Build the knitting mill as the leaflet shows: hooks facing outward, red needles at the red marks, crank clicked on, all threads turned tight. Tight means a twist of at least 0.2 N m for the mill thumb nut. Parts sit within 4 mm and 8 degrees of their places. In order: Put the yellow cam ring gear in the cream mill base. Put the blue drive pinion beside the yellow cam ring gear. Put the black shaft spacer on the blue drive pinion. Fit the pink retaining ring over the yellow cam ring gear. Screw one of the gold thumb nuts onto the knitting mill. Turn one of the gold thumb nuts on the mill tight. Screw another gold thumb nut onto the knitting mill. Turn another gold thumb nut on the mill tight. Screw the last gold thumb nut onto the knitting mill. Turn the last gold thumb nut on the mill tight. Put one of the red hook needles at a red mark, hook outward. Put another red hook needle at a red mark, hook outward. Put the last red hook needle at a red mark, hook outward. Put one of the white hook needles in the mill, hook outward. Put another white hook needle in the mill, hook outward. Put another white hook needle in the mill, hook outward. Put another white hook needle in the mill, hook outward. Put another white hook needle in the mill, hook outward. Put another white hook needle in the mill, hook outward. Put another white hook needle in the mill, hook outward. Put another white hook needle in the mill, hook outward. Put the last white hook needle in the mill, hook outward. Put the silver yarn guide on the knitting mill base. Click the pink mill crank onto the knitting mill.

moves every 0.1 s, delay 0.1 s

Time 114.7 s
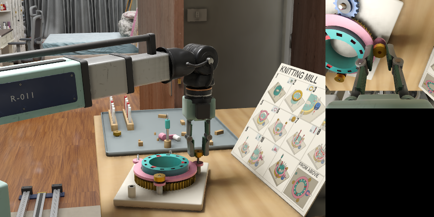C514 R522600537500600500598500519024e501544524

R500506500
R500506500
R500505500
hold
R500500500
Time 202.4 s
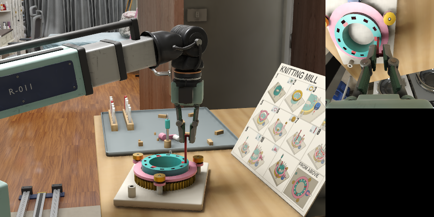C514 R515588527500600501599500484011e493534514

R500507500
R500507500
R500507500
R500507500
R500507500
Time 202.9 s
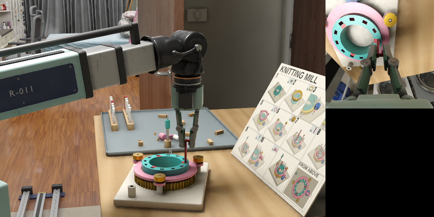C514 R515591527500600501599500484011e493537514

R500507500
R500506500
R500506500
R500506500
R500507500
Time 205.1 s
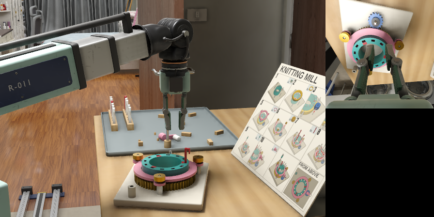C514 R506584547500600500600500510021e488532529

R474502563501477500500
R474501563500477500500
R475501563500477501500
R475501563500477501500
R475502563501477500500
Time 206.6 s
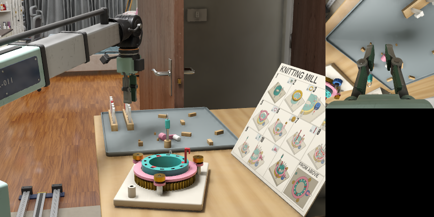C514 R473586630500600500541500591021e463532604

R475501563500478500500
R474501563500477500500
R474501563501477501500
R475502562501477501500
R477504558501478500500
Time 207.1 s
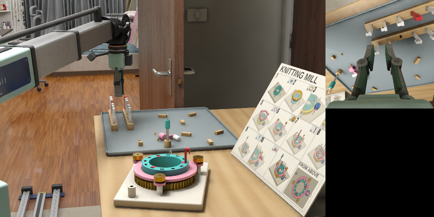C514 R461587657500600500508500600021e454532631

R479509551500479500500
R484517537500485500500
R490522523
R495518511
hold
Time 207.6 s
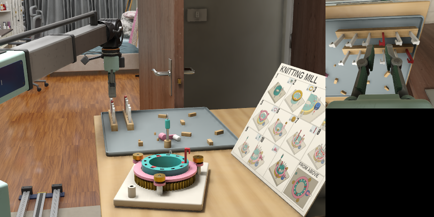C514 R454593675500600500484500599021e448537650

R500503501
hold
hold
R500507500
R500513501
R500516501
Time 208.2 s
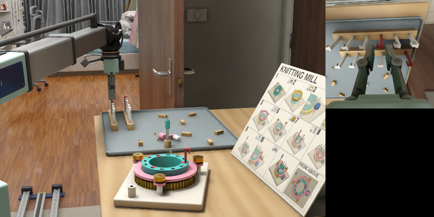C514 R454595675500600500484500599021e447539651

R500514501
R500510501
R500507501
hold
R500502500
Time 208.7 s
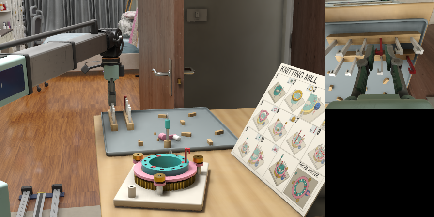C514 R454600676500600500484500599021e447544652

R500501500500500500479
hold
R500500500
hold
hold
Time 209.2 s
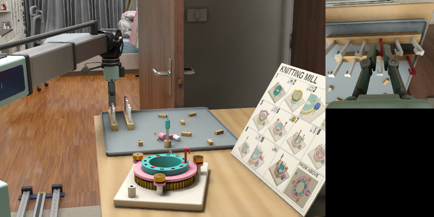C514 R454601676500600500484500599012e447545652

hold
R500488500
R500475500
R500462499
R501456497
R504454488500502500500
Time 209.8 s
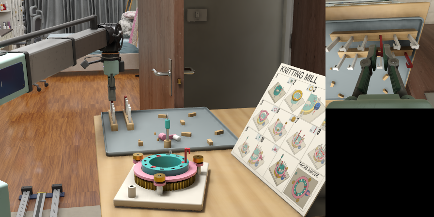C514 R454594676500600500484500599011e447538652

R507456478500504500500
R508467473500511500500
R508479473500517500500
R508489474499522500500
R509493472499524500500
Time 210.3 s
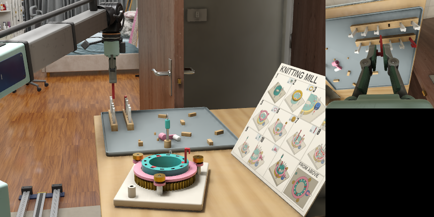C514 R456577667500600501495499600011e449524644

R510495469500524500500
R511497466500524500500
R511498464500524500500
R511499463499524500500
R512500462499524500500
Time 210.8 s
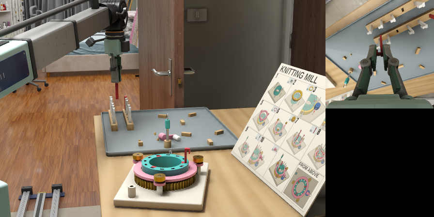C514 R461575654500600501531500595011e453522630

R512500462500524500500
R512500462500524499500
R512499462500524499500
R512499462500524500500
R512499462500524500500
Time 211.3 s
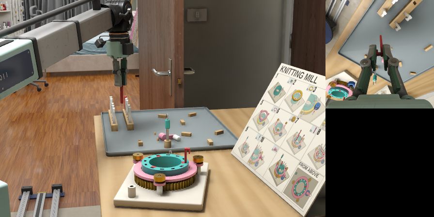C514 R466575637501600500563499578011e456522614

R512499461500524500500
R512499461499524500500
R512499462499524500500
R513500462500524500500
R512500462500524500500
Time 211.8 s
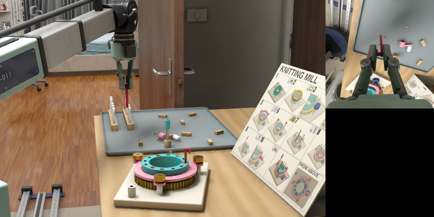C514 R471575621500600500587500550011e461522598

R512500461500524499500
R512499461500524499500
R512499461500524500500
R512499462500524500500
R512500462499524500500
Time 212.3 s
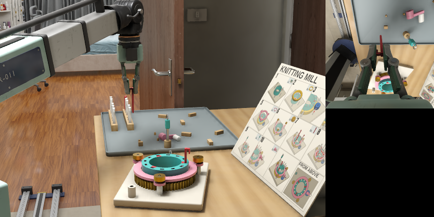C514 R477574604501600500599499515011e464522582

R512500462499524500500
R512499462500524500500
R512499461500524500500
R512499461500524499500
R512500461500524499500
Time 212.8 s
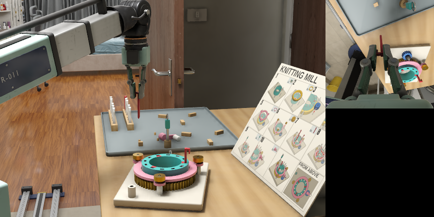C514 R482574587501600500598499479011e468522567

R512500462500524500500
R512500462500524500500
R512499462500524500500
R512499462500524500500
R512499461499524500500
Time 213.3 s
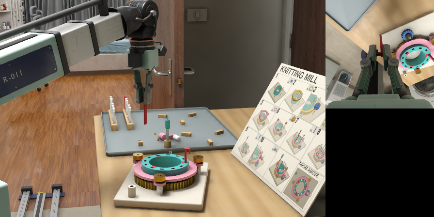C514 R488574570501600500584499445011e471523552

R512500462499524500500
R512500462500524499500
R511500464500524499500
R511502465500523499500
R510506468500522500500
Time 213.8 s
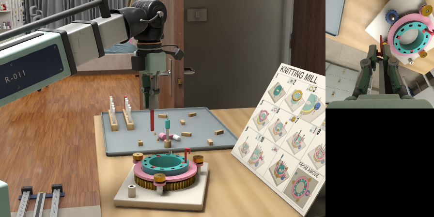C514 R493574554501600500559499419011e475523537

R509511472500520500500
R507519478500514500500
R505524485
R502520492
hold
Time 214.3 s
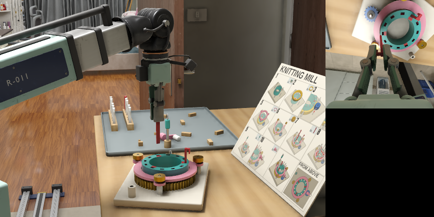C514 R496580543501600500536499407011e477528527

R500503499
hold
hold
R500501500
R500503500
R499506499
